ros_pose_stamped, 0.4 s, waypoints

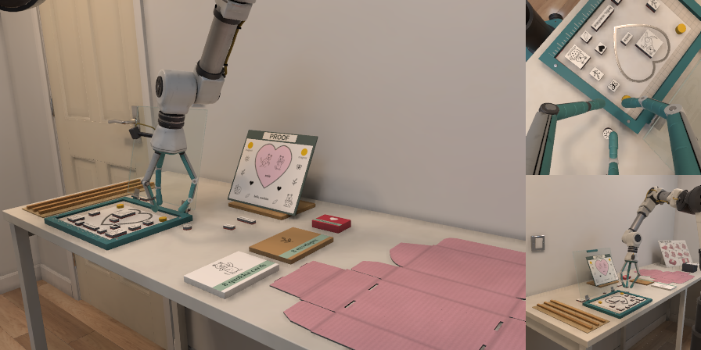R 259 -410 61, 16 18 -97, 70 -71 -1, 47, tips 0 -22 200, 19 11 200, -40 23 199. Base. Camera -887 -423 394, 95 -20 -23, -22 -98 -4
pose: {position: {x: 0.2586, y: -0.4099, z: 0.0608}, orientation: {x: -0.919, y: -0.375, z: -0.111, w: 0.052}}
gripper: {position: 0.0472}
thumb: {thumb_x: 0.0000, thumb_y: -0.0217, thumb_z: 0.1996}
index: {index_x: 0.0192, index_y: 0.0110, index_z: 0.1996}
middle: {middle_x: -0.0399, middle_y: 0.0233, middle_z: 0.1991}
base: {forward: 0.0000, left: 0.0000, turn_left: 0.000}

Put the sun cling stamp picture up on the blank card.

pose: {position: {x: 0.2474, y: -0.4412, z: 0.0570}, orientation: {x: -0.942, y: -0.331, z: -0.049, w: 0.023}}
gripper: {position: 0.0353}
thumb: {thumb_x: 0.0000, thumb_y: -0.0216, thumb_z: 0.1996}
index: {index_x: 0.0191, index_y: 0.0111, index_z: 0.1996}
middle: {middle_x: -0.0237, middle_y: 0.0136, middle_z: 0.1992}
base: {forward: 0.0000, left: -0.0002, turn_left: 0.000}
